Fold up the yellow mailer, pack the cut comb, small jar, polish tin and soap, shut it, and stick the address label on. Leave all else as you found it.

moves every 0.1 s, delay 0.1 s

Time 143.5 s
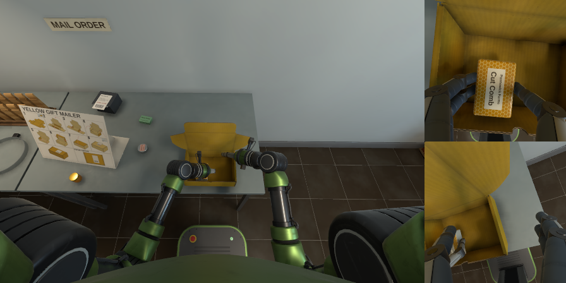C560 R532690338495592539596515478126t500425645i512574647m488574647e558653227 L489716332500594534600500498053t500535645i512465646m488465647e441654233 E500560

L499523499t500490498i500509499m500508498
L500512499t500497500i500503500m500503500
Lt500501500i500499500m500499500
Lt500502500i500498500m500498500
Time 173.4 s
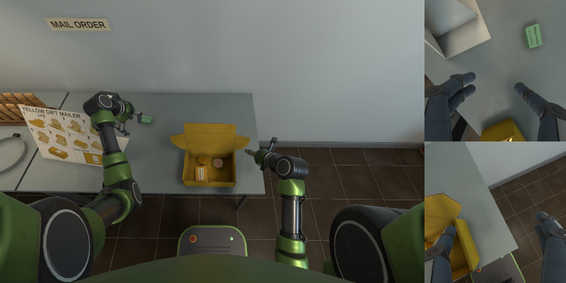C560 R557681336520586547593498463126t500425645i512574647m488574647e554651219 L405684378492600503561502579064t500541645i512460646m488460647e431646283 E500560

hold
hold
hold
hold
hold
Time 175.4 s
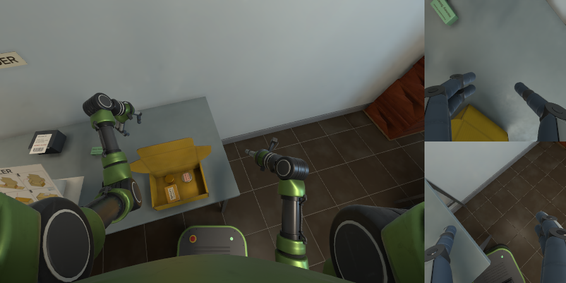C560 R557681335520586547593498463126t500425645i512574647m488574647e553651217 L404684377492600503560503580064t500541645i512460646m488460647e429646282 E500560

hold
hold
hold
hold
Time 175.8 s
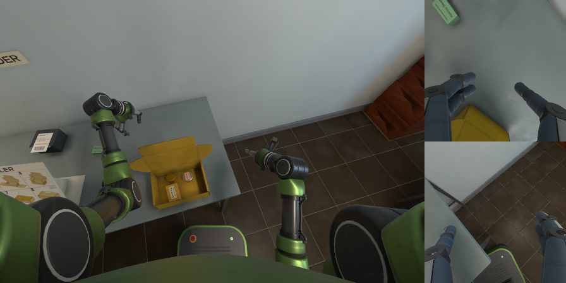C560 R557681336521586547593498463126t500425645i512574647m488574647e554651220 L405685378492600503560502580064t500541645i512460646m488460647e431646285 E500560

hold
hold
hold
hold
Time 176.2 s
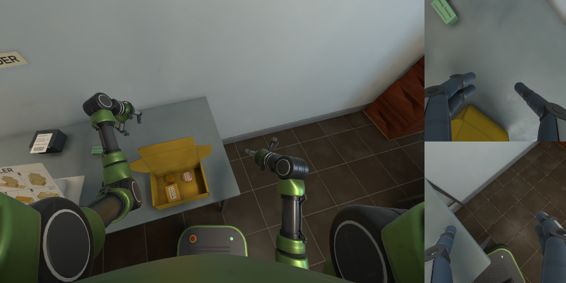C560 R557681336520586547593498463126t500425645i512574647m488574647e554651219 L405684378492600503561502580064t500541645i512460646m488460647e430646284 E500560

hold
L499500499
L493502497500497500500
L484505495501494501500
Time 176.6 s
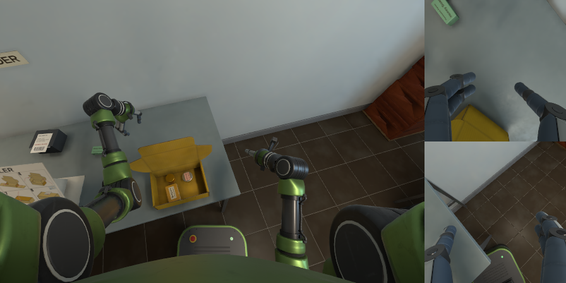C560 R557681336520586547593498463126t500425645i512574647m488574647e554651219 L404685378492600503560502580064t500541645i512460646m488460647e430646284 E500560

L469509492501489501500
L456513490501485502500
L446517488501482502500
L441519488502480503500
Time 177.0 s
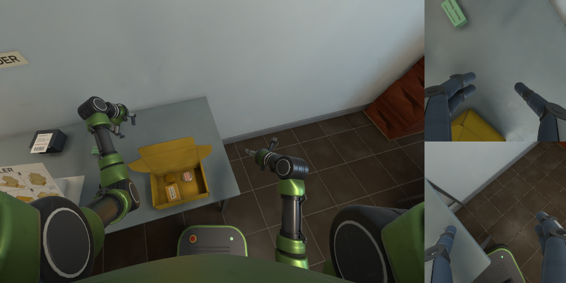C560 R557681336520586547593498463126t500425645i512574647m488574647e554651219 L393688376491600502549502587064t500541645i512460646m488460647e427646282 E500560

L439520487502479503500
L438520487502479504500
L438519486502479504500
L439519486502479504500
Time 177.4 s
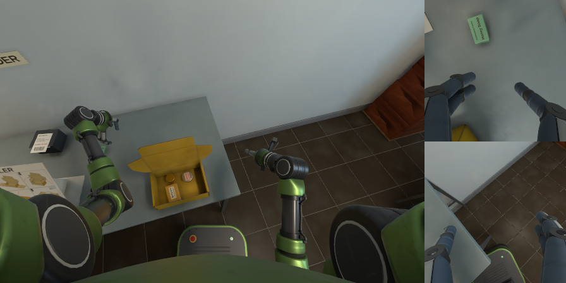C560 R557681336520586547593498463126t500425645i512574647m488574647e554651219 L371696372487599502526502597064t500541645i512460646m488460647e421644282 E500560

L442518487502480503500
L446517488501481503500
L457513490501485502500
L469509493501489502500
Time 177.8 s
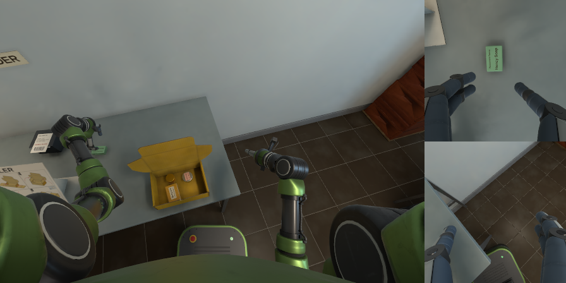C560 R557681336520586547593498463126t500425645i512574647m488574647e554651219 L353702368484599500504501600064t500541645i512460646m488460647e416642283 E500560

L483504496
hold
hold
hold
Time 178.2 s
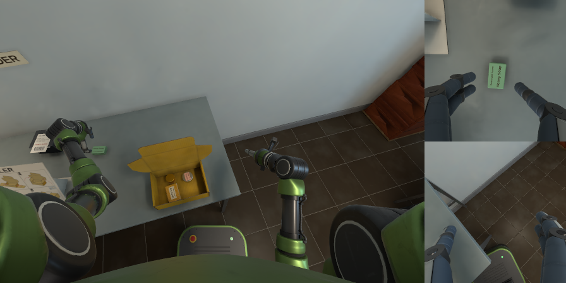C560 R557681336521586547593498463126t500425645i512574647m488574647e554651219 L345705366483599499495500600064t500541645i512460646m488460647e412640284 E500560

hold
hold
L501509500
L502519501
L502532502t500496500i500503500m500503500
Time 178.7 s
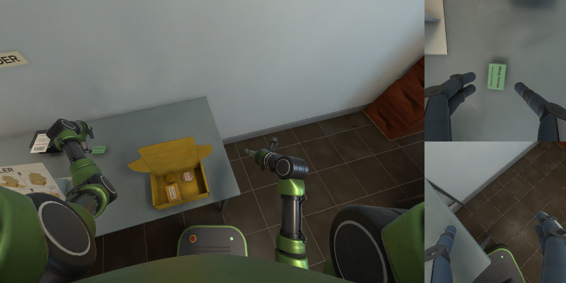C560 R557681336521586547593498463126t500425645i512574647m488574647e554651219 L345708366483599499495500600064t500541645i512460646m488460647e412639285 E500560

L501537503t500497500
L501538502m500502500
L501534501t500493499i500506499m500506499
L501526500t500497500i500502500m500502500
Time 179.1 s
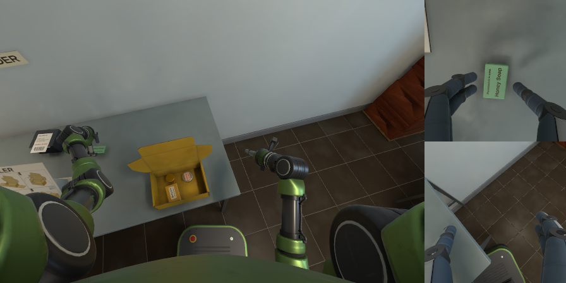C560 R557681336521586547593498463126t500425645i512574647m488574647e554651219 L345721367483599499495500600057t500537645i512463646m488463647e409636289 E500560

L501518499t500493499i500506499m500506499
L501510499t500502501i500499501m500499501
hold
hold
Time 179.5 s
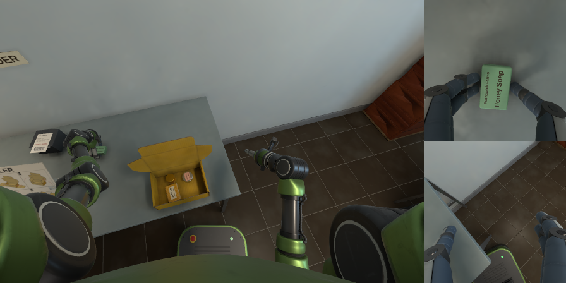C560 R557681336521586547593498463126t500425645i512574647m488574647e554651219 L345726368483599499495500600051t500534645i512466646m488466646e407633291 E500560

Lt500496500i500504500m500504500
Lt500488500i500512500m500512500
Lt500488500i500512500m500512500
Lt500498500i500501500m500502500
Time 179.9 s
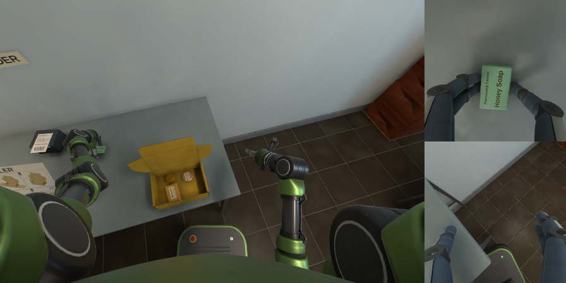C560 R557681336521586547593498463126t500425645i512574647m488574647e554651219 L345726368483599499495500600042t500530646i512470647m488470647e406633292 E500560

Lt500496498i500503499m500503499
Lt500490497i500507498m500506498
Lt500487496i500509497m500508498
Lm500509498
Lt500487496i500511497m500511497
Lm500511498
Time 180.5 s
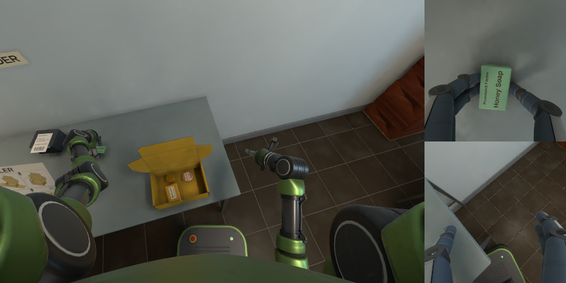C560 R557681336521586547593498463126t500425645i512574647m488574647e554651219 L345726368483599499495500600040t500528645i512471646m488471646e406633292 E500560

L501499499t500488497
hold
L501498499
L501494499
L501487499
L503478499
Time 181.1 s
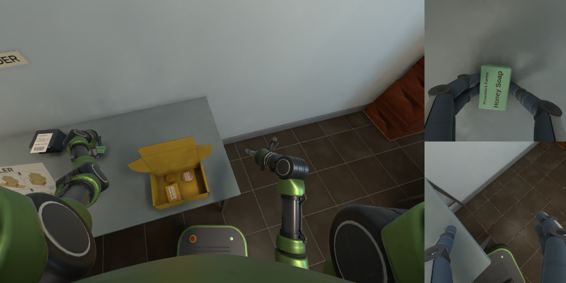C560 R557681336521586547593498463126t500425645i512574647m488574647e554651219 L345725367483599499495500600040t500528645i512471646m488471647e407633291 E500560

L508472498501502500500
L519471496501506498500
L530473495501510496500
L543478494501514494500
